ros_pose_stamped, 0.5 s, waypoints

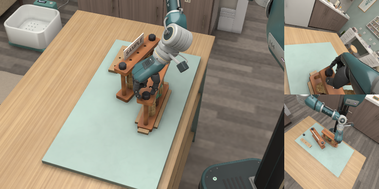R 497 -55 191, 0 0 -100, 100 10 0, 20, tips 13 22 125, 17 68 126, 7 45 69, -10 42 61, -22 41 56. Base. Camera 671 771 1064, -13 -68 -72, -98 20 0
pose: {position: {x: 0.4968, y: -0.0547, z: 0.1913}, orientation: {x: -0.671, y: -0.741, z: 0.000, w: 0.001}}
gripper: {position: 0.0195}
thumb: {thumb_x: 0.0132, thumb_y: 0.0217, thumb_z: 0.1247}
index: {index_x: 0.0172, index_y: 0.0680, index_z: 0.1260}
middle: {middle_x: 0.0066, middle_y: 0.0445, middle_z: 0.0693}
ring: {ring_x: -0.0099, ring_y: 0.0424, ring_z: 0.0615}
little: {little_x: -0.0217, little_y: 0.0408, little_z: 0.0560}
base: {forward: 0.0000, left: 0.0000, turn_left: 0.000}

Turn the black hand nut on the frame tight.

pose: {position: {x: 0.4969, y: -0.0550, z: 0.1912}, orientation: {x: -0.671, y: -0.741, z: 0.001, w: 0.002}}
gripper: {position: 0.0000}
thumb: {thumb_x: 0.0036, thumb_y: 0.0368, thumb_z: 0.1246}
index: {index_x: 0.0279, index_y: 0.0528, index_z: 0.1247}
middle: {middle_x: 0.0066, middle_y: 0.0445, middle_z: 0.0685}
little: {little_x: -0.0211, little_y: 0.0408, little_z: 0.0552}
